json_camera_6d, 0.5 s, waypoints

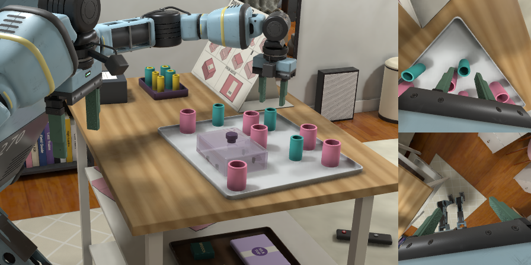R -197 5 1042, -2 92 38, -28 37 -89, 110. L 204 -93 1804, -1 92 39, 87 20 -45, 49. Base. Camera 698, 2 -92 -38
{"right": {"position": [-0.197, 0.005, 1.042], "rotation": [0.961, 0.122, -0.248, -0.276, 0.365, -0.889], "gripper": 0.110}, "left": {"position": [0.204, -0.093, 1.804], "rotation": [0.492, -0.331, 0.805, 0.870, 0.202, -0.449], "gripper": 0.049}, "base": [0.000, 0.000, 0.000]}

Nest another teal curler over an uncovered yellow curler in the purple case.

{"right": {"position": [-0.197, 0.005, 1.042], "rotation": [0.961, 0.122, -0.248, -0.276, 0.365, -0.889], "gripper": 0.110}, "left": {"position": [0.202, -0.056, 1.819], "rotation": [0.484, -0.325, 0.812, 0.875, 0.201, -0.441], "gripper": 0.039}, "base": [0.000, 0.000, 0.000]}
